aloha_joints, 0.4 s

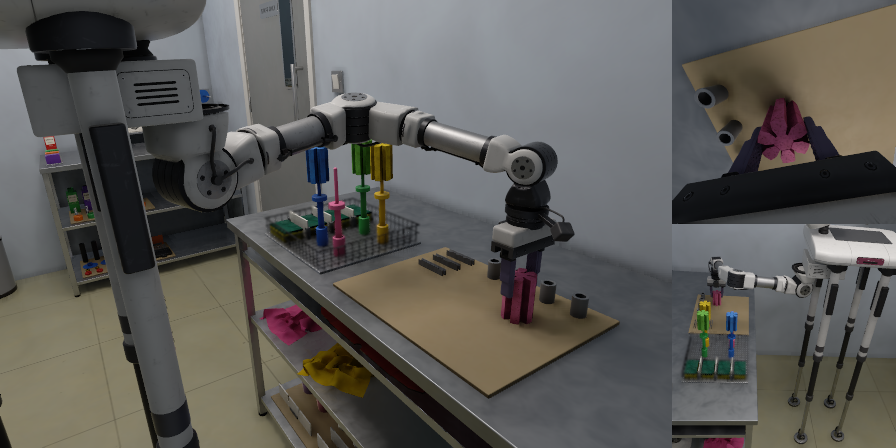R joints -16 99 101 92 81 79 16, 719 -266 74, 0 0 -100, -100 1 0, 54. Torso joints 629. Base. Camera 66 -739 471, 47 81 -33, 85 -52 -5
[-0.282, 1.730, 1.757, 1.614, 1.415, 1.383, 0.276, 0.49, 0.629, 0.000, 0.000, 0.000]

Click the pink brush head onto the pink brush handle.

[-0.294, 1.755, 1.732, 1.622, 1.392, 1.405, 0.280, 0.38, 0.629, 0.000, 0.000, 0.000]
